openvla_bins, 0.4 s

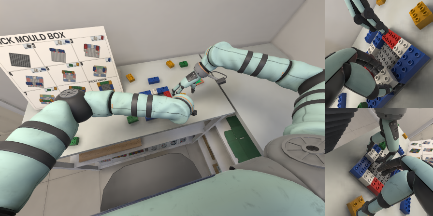R 100 -67 548, -4 48 87, -95 24 -18, 78, tips 13 -6 105, 20 84 105, 5 85 105. L -2 9 549, -20 51 84, 30 84 -44, 25, tips 13 -20 104, 20 -58 105, 6 -58 105. Base. Head -15 53. Camera 530, 4 -48 -87

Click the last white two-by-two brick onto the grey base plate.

128 128 128 128 128 128 248 128 128 128 128 128 128 128 128 128 125 131 132 135 148 117 33 128 128 128 128 128 128 128 128 128 128 128 128 128 128
